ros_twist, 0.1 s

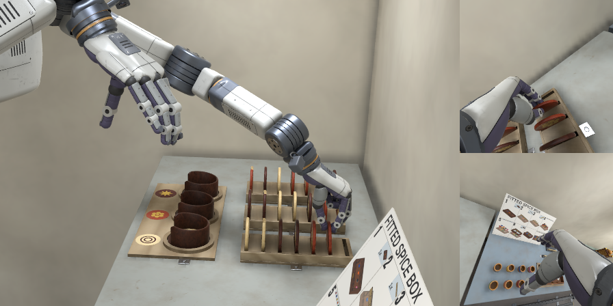R 587 -215 1217, 0 0 -100, 100 0 0, 96, tips 15 -12 123, 21 106 124, 4 106 125, -13 107 122, -28 104 102. L 734 298 878, 0 0 -100, -92 -38 0, 4, tips 15 -35 125, 23 -54 126, 6 -54 126, -10 -40 66, -21 -39 59. Base. Camera 1105 -1005 1511, -40 85 -33, 90 44 2

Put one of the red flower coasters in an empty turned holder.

right_twist: {linear: {x: 0.000, y: 0.000, z: 0.000}, angular: {x: 0.00, y: 0.00, z: 0.00}}
right_gripper: {position: 0.096}
right_thumb: {thumb_x: 0.000, thumb_y: 0.000, thumb_z: 0.000}
right_index: {index_x: 0.000, index_y: 0.000, index_z: 0.000}
right_middle: {middle_x: 0.000, middle_y: 0.000, middle_z: 0.000}
right_ring: {ring_x: 0.000, ring_y: 0.000, ring_z: 0.000}
right_little: {little_x: 0.000, little_y: 0.000, little_z: 0.000}
left_twist: {linear: {x: 0.000, y: 0.000, z: 0.000}, angular: {x: 0.00, y: 0.00, z: 0.00}}
left_gripper: {position: 0.000}
left_thumb: {thumb_x: 0.006, thumb_y: -0.024, thumb_z: -0.012}
left_index: {index_x: -0.001, index_y: 0.012, index_z: -0.006}
left_middle: {middle_x: 0.000, middle_y: 0.000, middle_z: 0.000}
left_ring: {ring_x: 0.000, ring_y: 0.000, ring_z: 0.000}
left_little: {little_x: 0.000, little_y: 0.000, little_z: 0.000}
cmd_vel: {linear: {x: 0.000, y: 0.000}, angular: {z: 0.00}}
